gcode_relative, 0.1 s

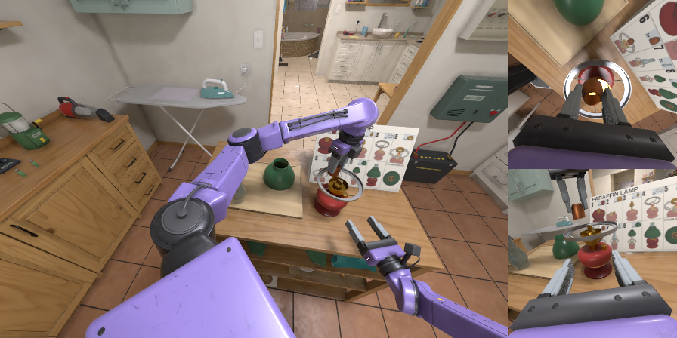R 546 104 140, 40 91 -8, 91 -41 0, 70. L 594 281 231, -1 0 -100, 100 -6 -1, 38. Base. Head 57 46. Camera 95 67 687, 38 58 -72, 83 -55 0

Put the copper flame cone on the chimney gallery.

T2 G91 G1 X2.9 Y-6.1 Z-2.2 A0.0 B0.0 C0.0 S28.4
